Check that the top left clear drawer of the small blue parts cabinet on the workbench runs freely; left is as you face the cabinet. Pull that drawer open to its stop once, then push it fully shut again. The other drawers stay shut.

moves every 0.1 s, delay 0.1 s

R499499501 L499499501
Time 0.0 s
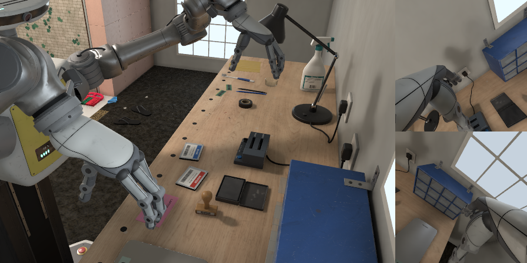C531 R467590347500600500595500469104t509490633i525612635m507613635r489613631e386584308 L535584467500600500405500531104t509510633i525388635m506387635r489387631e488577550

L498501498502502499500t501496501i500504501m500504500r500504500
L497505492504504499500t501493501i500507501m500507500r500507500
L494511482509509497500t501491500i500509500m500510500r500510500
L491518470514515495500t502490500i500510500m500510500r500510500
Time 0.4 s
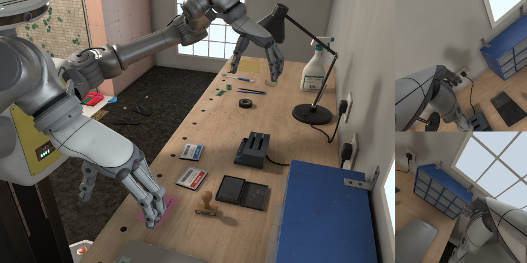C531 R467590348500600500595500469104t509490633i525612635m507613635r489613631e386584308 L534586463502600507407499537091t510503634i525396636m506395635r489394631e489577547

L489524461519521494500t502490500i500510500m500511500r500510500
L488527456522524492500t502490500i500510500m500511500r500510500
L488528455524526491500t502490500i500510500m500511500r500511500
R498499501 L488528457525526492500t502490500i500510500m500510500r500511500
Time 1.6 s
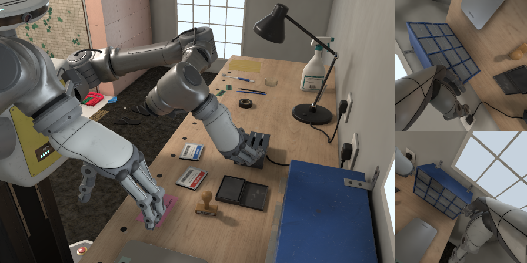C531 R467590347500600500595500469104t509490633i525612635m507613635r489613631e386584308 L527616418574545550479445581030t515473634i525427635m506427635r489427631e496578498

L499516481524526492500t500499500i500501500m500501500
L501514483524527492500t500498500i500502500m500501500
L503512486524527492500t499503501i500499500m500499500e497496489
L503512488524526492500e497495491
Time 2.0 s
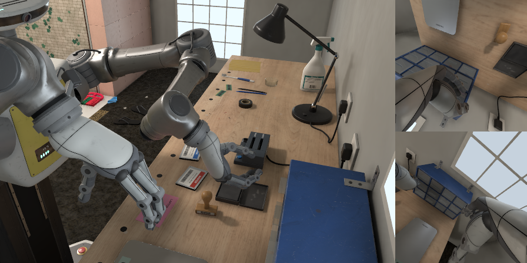C531 R467590347500600500595500469104t509490633i525612635m507613635r489613631e386584308 L529622409594520529499420560025t515470634i525429635m506428635r489427631e494577492

L505509490524526492500e497493495
L507507492524526492500
L508506495524525492500
L509504497522524493500
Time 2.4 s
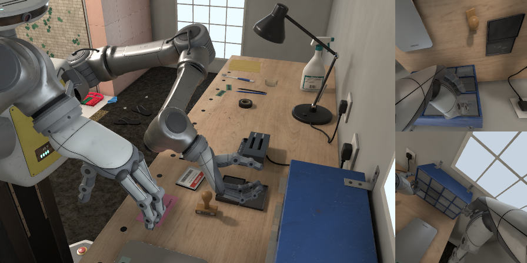C531 R467590347500600500595500469104t509490633i525612635m507613635r489613631e386584308 L532625403600503496504404527026t515471634i525428635m506428635r489427631e493574491

L508502498518520494500
L507500500515516495500
L505499500511512496500
L503499501507507498500
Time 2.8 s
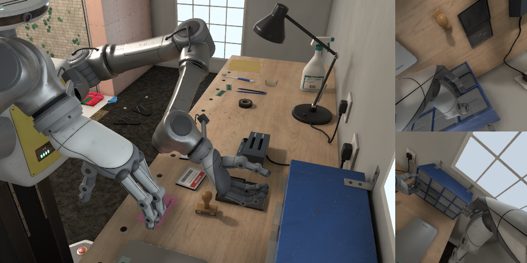C531 R467590347500600500595500469104t509490633i525612635m507613635r489613631e386584308 L535625401596500472501400503026t515471634i525428635m506428635r489427631e493571494

L501499502503504499500
hold
L500499502500500500500
hold
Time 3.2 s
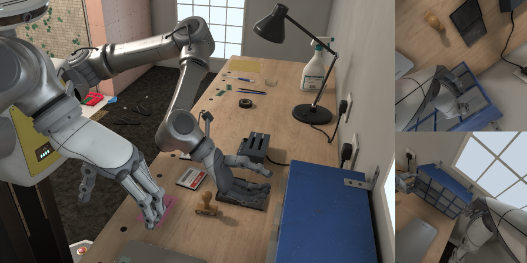C531 R467590347500600500595500469104t509490633i525612635m507613635r489613631e386584308 L536625401595500468500400500026t515471634i525428635m506428635r489427631e493570495

hold
hold
hold
L498498503
hold
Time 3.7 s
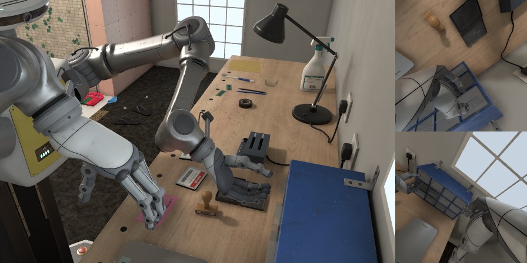C531 R467590347500600500595500469104t509490633i525612635m507613635r489613631e386584308 L536625401595500469500400500026t515471634i525428635m506428635r489427631e493570495

hold
hold
L503500499t500498500i500501500m500501500r500502500
L507500498t501495500i500504500m500504500r500505500
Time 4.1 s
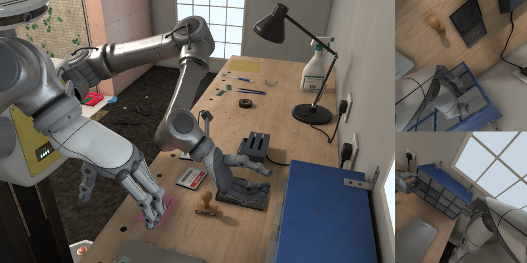C531 R467590347500600500595500469104t509490633i525612635m507613635r489613631e386584308 L536625401595500469500400500026t515470634i525428635m506428635r489428631e493570495

L511500497t501495500r500505500
L513500496t501495500i500504500m500504500r500505500
L513500497t501496500i500504500m500504500r500505500
L510499498t501496500i500504500m500504500r500505500
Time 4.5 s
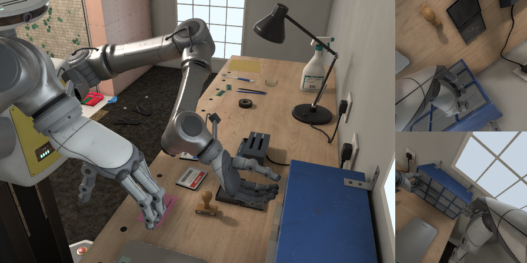C531 R467590347500600500595500469104t509490633i525612635m507613635r489613631e386584308 L541626399595500469500400500014t516464634i525433635m506433635r489435631e493572493

L506498499t501496500i500504500m500504500r500505500
L503498500t501496500i500504500m500504500r500505500
L501499500t501496500i500504500m500504500r500505500
Lt501496500i500504500m500505500r500503500
